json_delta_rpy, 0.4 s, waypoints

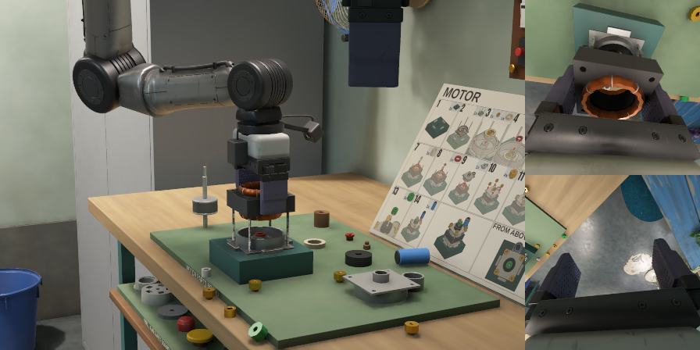R 419 -300 361, 0 0 -100, 0 -100 0, 94. L 272 197 120, 0 0 -100, 51 -86 0, 78. Base. Camera 400 -1014 418, -10 97 -21, 99 10 0

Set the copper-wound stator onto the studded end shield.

{"right": {"position": {"x": 0.2, "y": 0.0, "z": -0.4}}, "left": {"position": {"x": 0.3, "y": -0.4, "z": -26.1}, "grip": 0.70}}
